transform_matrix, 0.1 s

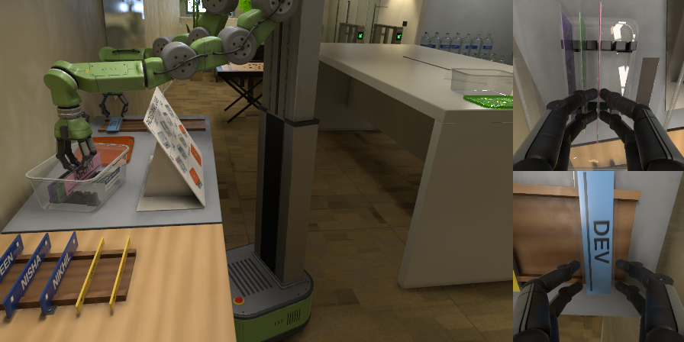R 450 -592 901, 0 0 -100, 96 -26 0, 50, tips 18 -33 146, 18 33 146, -18 33 146, -18 -33 147. L 660 105 947, 0 0 -100, -84 55 0, 0, tips 19 8 147, 18 -8 147, -18 -8 146, -18 8 147. Base. Camera 694 1243 1410, -44 -80 -41, -88 47 3
right matrix: 0.264 0.965 0.001 0.450 0.965 -0.264 0.001 -0.592 0.001 0.001 -1.000 0.901; gripper: 0.050; thumb: 0.018 -0.033 0.146; index: 0.018 0.033 0.146; middle: -0.018 0.033 0.146; ring: -0.018 -0.033 0.147
left matrix: -0.546 -0.838 -0.004 0.660 -0.838 0.546 0.000 0.105 0.002 0.003 -1.000 0.947; gripper: 0.000; thumb: 0.019 0.008 0.147; index: 0.018 -0.008 0.147; middle: -0.018 -0.008 0.146; ring: -0.018 0.008 0.147
base: 0.000 0.000 0.000

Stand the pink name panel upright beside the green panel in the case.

right matrix: 0.264 0.965 0.002 0.450 0.965 -0.264 0.001 -0.592 0.001 0.001 -1.000 0.901; gripper: 0.051; thumb: 0.019 -0.033 0.146; middle: -0.018 0.033 0.147; ring: -0.018 -0.033 0.146
left matrix: -0.545 -0.838 0.005 0.659 -0.838 0.545 -0.005 0.105 0.002 -0.007 -1.000 0.942; thumb: 0.019 -0.004 0.141; index: 0.018 0.009 0.138; middle: -0.018 0.008 0.138; ring: -0.018 -0.010 0.139
